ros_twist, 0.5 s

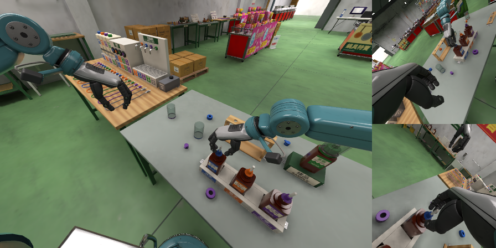R 428 -54 960, 0 3 -100, 31 95 2, 27, tips 15 26 124, 24 67 125, 7 69 125. L 441 310 1093, -1 0 -100, -57 82 0, 26, tips 15 -26 125, 23 -67 125, 6 -67 125. Base. Head 12 45. Camera 158 17 1340, 70 15 -70, 21 -98 0

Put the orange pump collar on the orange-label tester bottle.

right_twist: {linear: {x: 0.040, y: -0.039, z: 0.129}, angular: {x: 0.00, y: 0.00, z: -0.10}}
right_gripper: {position: 0.048}
right_thumb: {thumb_x: 0.000, thumb_y: -0.023, thumb_z: 0.000}
right_index: {index_x: 0.000, index_y: 0.021, index_z: 0.000}
right_middle: {middle_x: -0.001, middle_y: 0.020, middle_z: 0.001}
left_twist: {linear: {x: 0.000, y: 0.000, z: 0.000}, angular: {x: 0.00, y: 0.00, z: 0.00}}
left_gripper: {position: 0.026}
left_thumb: {thumb_x: 0.000, thumb_y: 0.000, thumb_z: 0.000}
left_index: {index_x: 0.000, index_y: 0.000, index_z: 0.000}
left_middle: {middle_x: 0.000, middle_y: 0.000, middle_z: 0.000}
cmd_vel: {linear: {x: 0.000, y: 0.000}, angular: {z: 0.000}}
head: {pan: 0.00, tilt: 0.00}
